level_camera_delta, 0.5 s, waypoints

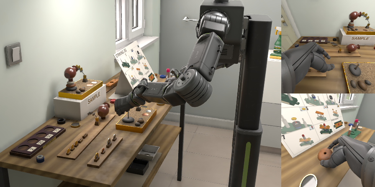R 128 667 1918, -63 77 -10, -16 0 99, 26, tips 14 14 104, 13 66 105, 5 38 52, -8 35 47, -18 36 43. L -74 583 1420, -1 77 64, 100 0 2, 10, tips 13 -23 104, 13 -55 105, 6 -37 62, -8 -34 55, -18 -33 50. Base. Camera 721, 0 34 94, 100 0 0

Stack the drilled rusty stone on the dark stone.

R438478376499468500485t501521495i502480496m500500500r500501499l500500500 L500500500500500500501t500500500i500500500l500500500 B500500500
